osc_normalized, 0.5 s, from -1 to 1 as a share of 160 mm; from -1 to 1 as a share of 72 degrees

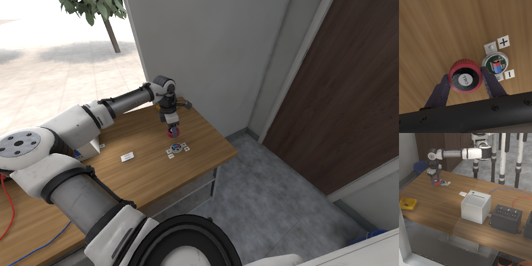R 730 -2 55, 1 0 -100, -98 -19 -1, 56. Base. Camera 249 -19 497, 69 -17 -70, -23 -97 0

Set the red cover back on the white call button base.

[-0.358, -0.013, -0.012, 0.000, 0.000, 0.000, 0.20, 0.000, 0.000, 0.000]
